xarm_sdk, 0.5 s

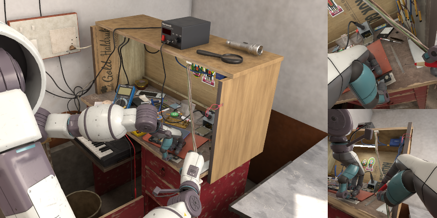R 669 -167 831, 61 61 -50, 57 11 82, 0, tips 21 43 153, 24 70 155, 9 56 79. L 696 -42 768, 3 -12 -99, -98 -21 0, 12, tips 24 -35 133, 26 -81 135, 9 -54 93. Base. Camera -74 -853 1592, 58 66 -47, 76 -65 3
right.set_servo_cartesian([668.5, -166.8, 831.0, 121.7, -16.1, 125.2])
right.set_gripper_position(0)
right.move_thumb(21.5, 43.1, 152.8)
right.move_index(24.3, 70.2, 154.7)
right.move_middle(8.8, 55.7, 78.7)
left.set_servo_cartesian([695.5, -42.1, 768.2, -180.0, -7.3, -77.7])
left.set_gripper_position(86)
left.move_thumb(24.0, -35.3, 133.3)
left.move_index(26.3, -81.3, 135.2)
left.move_middle(8.8, -54.1, 92.6)
base.move(0.0, 0.0, 0.0)

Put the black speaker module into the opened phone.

right.set_servo_cartesian([668.4, -166.8, 831.0, 121.7, -16.1, 125.2])
right.move_thumb(22.6, 51.5, 150.6)
right.move_index(25.3, 61.6, 151.9)
left.set_servo_cartesian([695.6, -42.1, 768.5, -180.0, -7.3, -77.7])
left.set_gripper_position(20)
left.move_thumb(24.0, -40.3, 133.2)
left.move_index(27.3, -72.3, 135.2)
left.move_middle(8.8, -54.2, 92.7)
base.move(-0.1, 0.0, 0.0)
